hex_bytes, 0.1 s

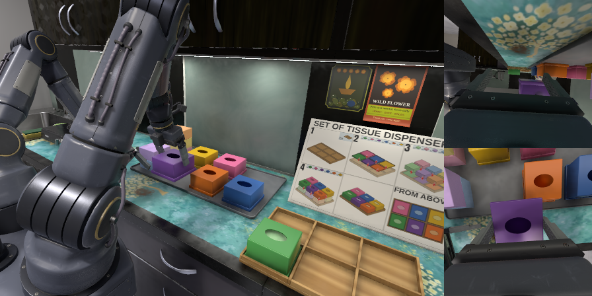R -152 326 744, 17 95 25, 83 0 -56, 100. L -296 392 758, 74 47 -48, 54 0 84, 110. Base. Camera 462, 1 36 93, 100 -3 0

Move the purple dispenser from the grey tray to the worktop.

7478BE8607FB7FF7ED37D7C38028E5800800800000800800800
